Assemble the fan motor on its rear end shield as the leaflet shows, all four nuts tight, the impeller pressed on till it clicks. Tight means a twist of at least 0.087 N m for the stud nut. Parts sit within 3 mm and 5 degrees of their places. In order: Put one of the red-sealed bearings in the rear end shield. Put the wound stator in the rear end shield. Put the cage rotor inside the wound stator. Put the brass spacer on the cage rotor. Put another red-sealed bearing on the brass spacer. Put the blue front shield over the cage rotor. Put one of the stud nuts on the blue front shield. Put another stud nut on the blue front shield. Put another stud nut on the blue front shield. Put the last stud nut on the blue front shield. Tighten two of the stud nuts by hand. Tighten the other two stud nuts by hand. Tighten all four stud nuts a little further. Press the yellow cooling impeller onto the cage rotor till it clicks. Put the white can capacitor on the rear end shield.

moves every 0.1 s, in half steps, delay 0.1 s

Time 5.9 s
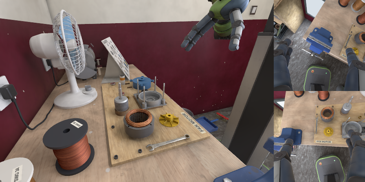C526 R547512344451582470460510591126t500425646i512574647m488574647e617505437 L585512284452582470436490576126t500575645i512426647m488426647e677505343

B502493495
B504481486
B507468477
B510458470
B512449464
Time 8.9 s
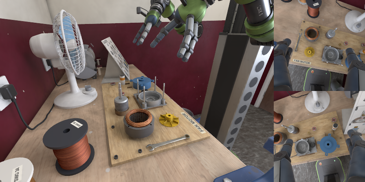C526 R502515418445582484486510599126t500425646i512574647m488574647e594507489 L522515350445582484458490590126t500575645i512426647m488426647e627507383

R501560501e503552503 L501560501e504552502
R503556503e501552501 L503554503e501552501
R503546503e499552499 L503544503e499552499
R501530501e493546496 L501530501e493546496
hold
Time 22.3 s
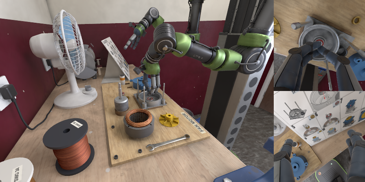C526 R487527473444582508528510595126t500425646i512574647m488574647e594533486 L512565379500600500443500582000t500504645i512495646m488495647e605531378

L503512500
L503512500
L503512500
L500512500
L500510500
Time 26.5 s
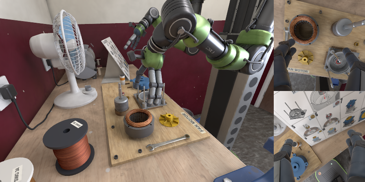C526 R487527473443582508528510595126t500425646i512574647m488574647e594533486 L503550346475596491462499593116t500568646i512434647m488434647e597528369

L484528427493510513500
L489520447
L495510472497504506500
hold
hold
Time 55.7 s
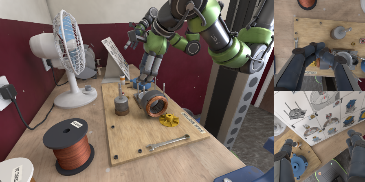C526 R487527473444582508528510595126t500425646i512574647m488574647e594533486 L502537344466594490473501596000t500492638i512505643m488505643e594527366

L514498492520478495500t500537513i500467509m500468509
L520500489529470492500t500560512i500446509m500446509
L520500489530468491500t500574508i500428504m500431504
L519502491531466492500t500571508i500432504
L519502491531466492500t500543494i500459494m500458494
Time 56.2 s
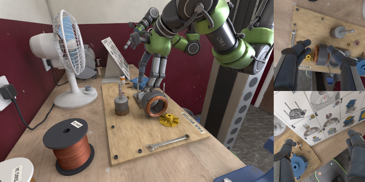C526 R487527473443582508528510595126t500425646i512574647m488574647e594533486 L505537342472596500456487589070t500544651i512456653m488458653e595527365

L520502492531468492500
L520504492531468492500
L520506492530468491500t500503499
L519506493530466491500
L519506493530466491500
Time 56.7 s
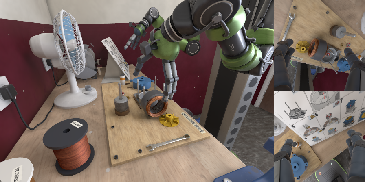C526 R487527473444582508528510595126t500425646i512574647m488574647e594533486 L509538341476596516435472570123t500571645i512431647m488431647e598528363

L520506495531468492500
L520508495531468492500
L518510496531468492500
L518512496531466492500
L520512498530466491500
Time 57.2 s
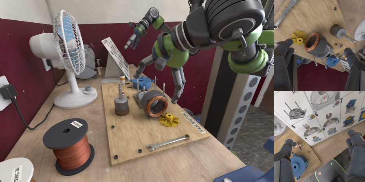C526 R487527473444582508528510595126t500425646i512574647m488574647e594533486 L513540340476591532418463544123t500571645i512431647m488431647e603529364

L523514498530468491500
L521514499530468491500
L521518499531468492500
L521520499531466492500
L521520502531466492500
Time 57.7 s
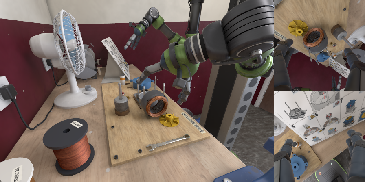C526 R487527473444582508528510595126t500425646i512574647m488574647e594533486 L517544339472584547409462513123t500571645i512431647m488431647e608531367

L521520502530466491500
L521522505530468491500
L520522503530468491500
L520524506531468492500
L517522506527470494500
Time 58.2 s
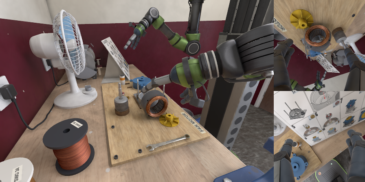C526 R487527473443582508528510595126t500425646i512574647m488574647e594533486 L521548340464574557407469481123t500571645i512431647m488431647e615532372

L513516505518480496500
L508508503509490497500
hold
L501500501
hold
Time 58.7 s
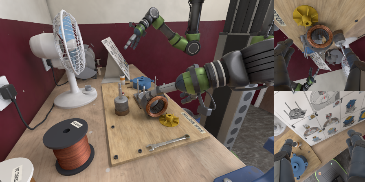C526 R487527473444582508528510595126t500425646i512574647m488574647e594533486 L523551341459568560409474468123t500571645i512431647m488431647e619533375

hold
L494512514
L485526525
L478538538
L475544543
L473544545
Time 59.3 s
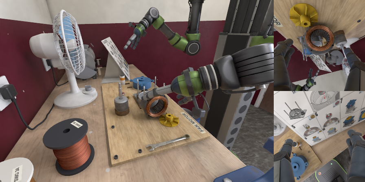C526 R487527473443582508528510595126t500425646i512574647m488574647e594533486 L520555344459568560409474468123t500571645i512431647m488430647e620533376

L475542540
L481534532
L485526525
L493514515
hold
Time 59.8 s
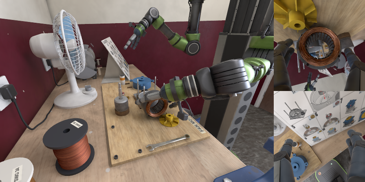C526 R487527473444582508528510595126t500425646i512574647m488574647e594533486 L515563352459569560409474468123t500571645i512431647m488430647e621533378

hold
L501500501t500496500i500504500m500504500
Lt500495500i500505500m500505500
Lt500495500i500505500m500505500
Lt500495500i500505500m500505500
Lt500495500i500505500m500505500
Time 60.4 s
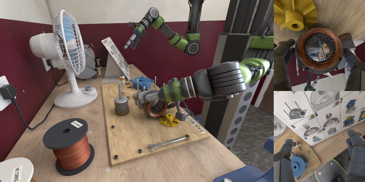C526 R487527473444582508528510595126t500425646i512574647m488574647e594533486 L514564353459568560409474468113t500566646i512436647m488436647e621533379

Lt500495500i500505500m500504500
Lt500496500i500505500m500504500
Lt500496500i500505500m500505500
Lt500496500i500505500
Lt500496500i500505500m500505500
Lt500496500i500505500m500505500
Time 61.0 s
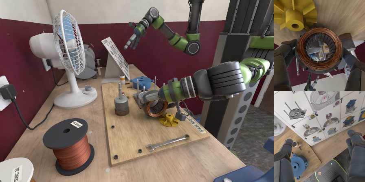C526 R487527473443582508528510595126t500425646i512574647m488574647e594533486 L514564353459568560409474468096t500558646i512444646m488444647e621533379

Lt500491501i500507501m500507501
Lt500470499i500523500m500522500
Lt500451491i500538496m500538497
Lt500446487i500543494m500543494
Lt500446486i500546493m500546493
Li500546492
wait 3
L503486500
L503476500
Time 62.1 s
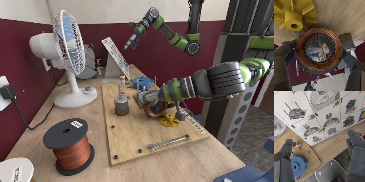C526 R487527473444582508528510595126t500425646i512574647m488574647e594533486 L514564353459568560409474468091t500554645i512446646m488445647e621533379

L503466500
L501460499
L503468500
L504472499
L504482499
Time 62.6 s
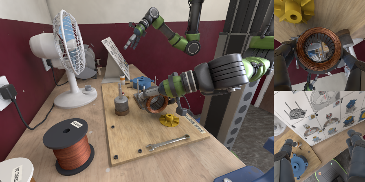C526 R487527473444582508528510595126t500425646i512574647m488574647e594533486 L514560353459569560409474468091t500553645i512445646m488445647e621533379

hold
hold
hold
R505498479497494497500t500505500i500495500m500495500 L500482497511494506500
R506496451494488494500 L499472496519488512500
R506494417492478488500 L497466494525484518500
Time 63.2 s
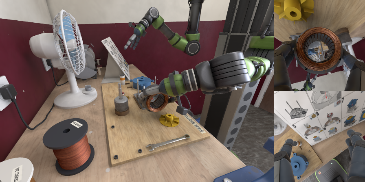C526 R487527471444583506527511596126t500428646i512571647m488571647e593533486 L514558353457566562410473465091t500553645i512445646m488445647e621533379

R509494393488472484500t500504501i500497501m500497501 L497466494526484519500
R509492379486468483500t500521504i500484503m500484503 L496468493526484519500
R509492370485468481500t500508502i500494501m500494501 L495468491526482519500
R509492367485466481500t500522503i500483503m500483503 L493468490526482519500
R509492367485466481500t500489497i500508498m500508498 L493470493526482519500
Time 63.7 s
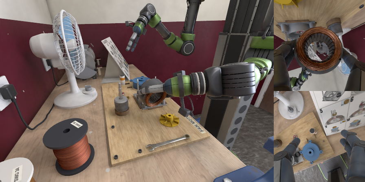C526 R488526446455588489508517598100t500442649i512559649m488559649e583533485 L512551351441546566419470449091t500553645i512445646m488445647e624533381

R511492369485466481500 L493474493526484519500
R509492367484466480500i500511497m500511497 L493478496526484519500
R509492367484466480500 L493480496526484519500
R508492369484466480500t500498499 L493480496526484519500
R508492369485466481500 L493480496526484519500
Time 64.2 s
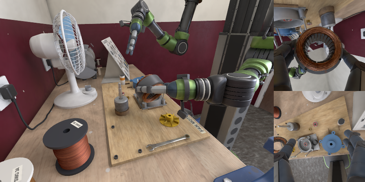C526 R490525417473592470487527595117t500432646i512566647m488566647e568531478 L509547349428524565431471434091t500553645i512445646m488445646e626533383

R508492369485466481500 L493480496526482519500
R506492367485466481500 L493480496528482521500
R506492367485466481500 L490482495528482521500
R506492367485468481500 L490482495526484519500
R508492369484468480500 L490484495526484519500
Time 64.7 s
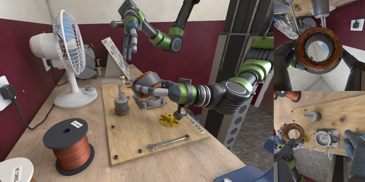C526 R492524387496590457468539586118t500432646i512567647m488567647e554524466 L507543348418500557444477420091t500553645i512445646m488445646e628533384

R508494369484468480500 L490482495526484519500
R509494373483468483500 L490484495525484518500
R510502389486474485500 L492486497518488513500
R514510410489480488500 L497490500
R517520440
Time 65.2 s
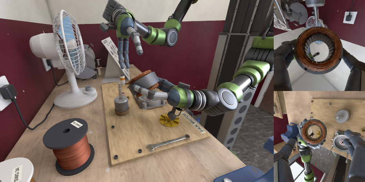C526 R494523359519585450457552573118t500432645i512567647m488567647e542513451 L504541346413482547456485412091t500553645i512445646m488445646e629533385

R518524469
R514518489497498500500
hold
R503502503
hold
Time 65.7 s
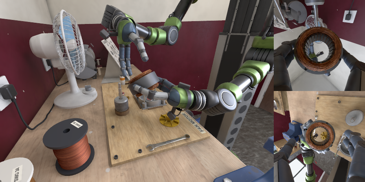C526 R497527353523583449455555570118t500432645i512567647m488567647e542510447 L504541346413481546456485411091t500553645i512445646m488445646e629533385

hold
R503498503
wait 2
R504496507 L503492506
hold
L501492507
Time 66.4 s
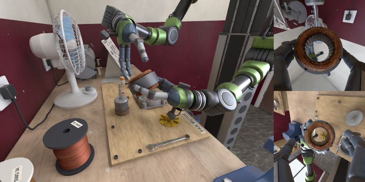C526 R497527353523583449455555570118t500432645i512567647m488567647e542511447 L504541346413481546456485411091t500553645i512445646m488445646e629533385

hold
hold
hold
R511514497 L503494503
R520530489500498497500
R526542484
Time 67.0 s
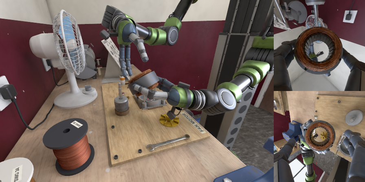C526 R497528353523583449455555570118t500432645i512567647m488567647e542511447 L504541346413481546456485411091t500553645i512445646m488445646e629533385

R527544482500498497500
R526540484500500497500
R522532488
R516520493
hold
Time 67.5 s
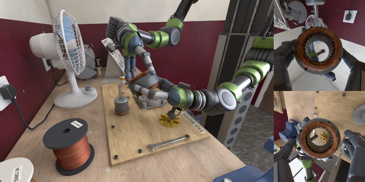C526 R502537349525583450456556570118t500432645i512567647m488567647e545512447 L504541346413481546456485411091t500553645i512445646m488445646e629533385

hold
Rt500504500i500496500m500496500
Rt500505500
Rt500505500i500496500m500496500
Rt500505500i500496500m500496500
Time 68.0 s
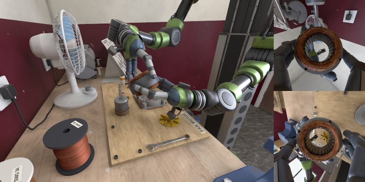C526 R503539348525583450456556570109t500436646i512563647m488563647e545512446 L504541346413481546456485411091t500553645i512445646m488445646e629533385

Rt500505500i500496500m500496500
Rt500505500i500496500m500496500
Rt500505500i500496500m500496500
Rt500505500i500496500m500496500
Rt500502500i500496500m500496500
Rt500499500i500496500m500496500
Ri500495500m500501500
Rt500521500i500486501m500486501
Rt500543495i500472499m500470499
Rt500557486i500459495m500457495
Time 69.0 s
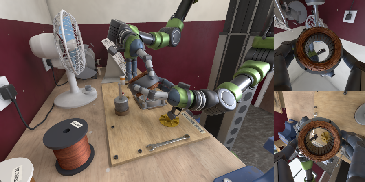C526 R503539348525583450456556570093t500444645i512554647m488555647e545512446 L504541346413481546456485411091t500553645i512445646m488445646e629533385

Rt500554486i500458494m500457494
Rt500555485i500456493m500455493
Rt500554485i500455493
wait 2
L503496503t500472498i500524500m500524500
Lt500501500i500500501m500500501
Lt500502500i500499500m500499500
Lt500503500i500498500m500498500
Lt500503500i500499500m500498500
Lt500509500i500496500m500494500
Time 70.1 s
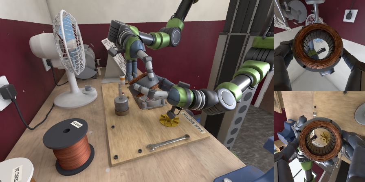C526 R503540348525583450456556571091t500448645i512555647m488556647e545512446 L504540346414480546456485411097t500555645i512440646m488441646e629533385

Lt500513500i500490500m500488500
Lt500510500i500490500m500490500
L503500503i500496500m500497500
Li500502500m500503500
L514502498
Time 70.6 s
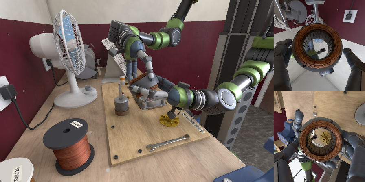C526 R503540348525583450456556570091t500448645i512556646m488556646e545512446 L504541346413480546456485411121t500568645i512430646m488431647e629533385

L533506488
L549496479
L554472473
R504486513504502504500 L547436477
R509476527511504512500 L530402485
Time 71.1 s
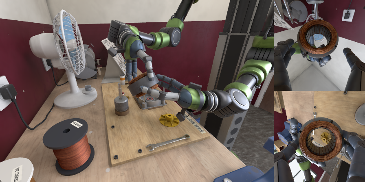C526 R503539348525583450456556570091t500448645i512556646m488556646e545512446 L512539342413481546456485411118t500568645i512433646m488433647e631533387

R515470539517508517500 L516390488496502501500
R519468546518510522500 L509400483487504501500
R518470549519512523500 L508426479477506499500
R518466551522512523500 L505454482466510499500
R518470551523512525500 L505474487460512499500
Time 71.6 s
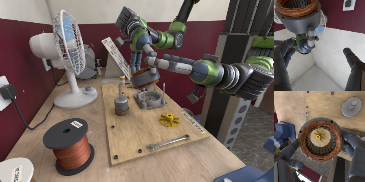C526 R505535356510591460454540579091t500448645i512556646m488556647e551517450 L515520338415485550454478414118t500568645i512433646m488433647e631533388

R520476550523512525500 L505482490456514500500
R523488556522512523500 L505484490455514499500
R525494562522512523500 L505484490455514499500
R525504567522512523500 L504484493455514499500
R526512569523510522500 L504486493455514499500
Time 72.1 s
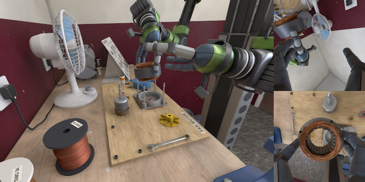C526 R509534368490597476457518588091t500448645i512556646m488556647e559522453 L515517335420504560445453431118t500568645i512433646m488433647e625533382

R524516563519510520500 L503486492455514499500
R520514553517508517500 L505486490455514499500
R515508536511506512500 L503486489455512499500
L505486490455512499500
R505496509 L505486490455514499500
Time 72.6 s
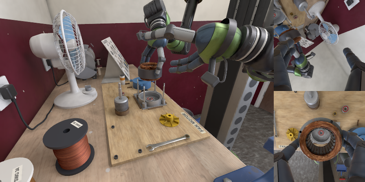C526 R512538379476597489461501592091t500448645i512556646m488556647e567527459 L516515333426526563439434456118t500568645i512433646m488433647e619533374

L505486490455514499500
L505486490456514497500
L505486490456514497500
L506486489455514499500
L506488489455514499500
